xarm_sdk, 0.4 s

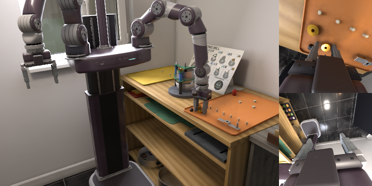R 274 -390 299, 0 0 -100, 0 -100 0, 94. L 379 350 19, -1 0 -100, 96 27 -1, 44. Base. Camera 1229 -448 572, -83 42 -36, 47 88 -5
right.set_servo_cartesian([274.0, -389.9, 299.4, -179.9, 0.1, 0.0])
right.set_gripper_position(850)
left.set_servo_cartesian([379.1, 350.3, 19.4, -179.6, 0.0, 105.8])
left.set_gripper_position(399)
base.move(0.0, 0.0, 0.0)

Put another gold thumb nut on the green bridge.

right.set_servo_cartesian([274.1, -389.8, 299.4, -179.9, 0.1, 0.0])
left.set_servo_cartesian([379.0, 351.1, 19.5, -179.7, 0.0, 105.8])
left.set_gripper_position(0)
